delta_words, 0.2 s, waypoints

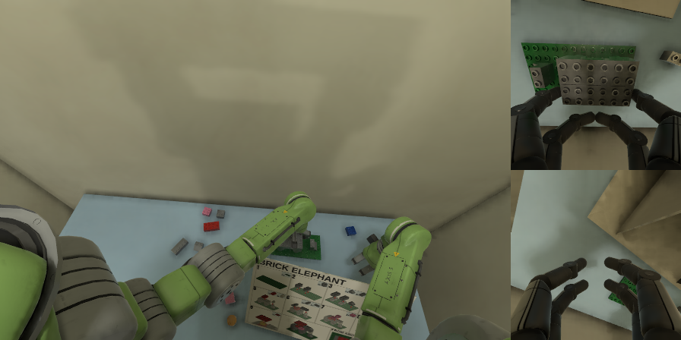R 364 800 193, 0 100 0, -91 0 -41, 24, tips 18 -20 146, 18 20 146, -18 20 146, -18 -19 146. L 133 865 328, 2 100 10, -99 1 11, 93, tips 18 55 145, 18 -54 146, -18 -8 140, -18 7 139. Base. Camera 929, 0 81 58, 100 0 0

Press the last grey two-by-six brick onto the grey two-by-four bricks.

R right 0 tipaway 0 open 1t500500500i500500500m500500500r500501500 L down 1 tipaway 0 open 2t500503500i500500501m500498500r500503500 B500500500
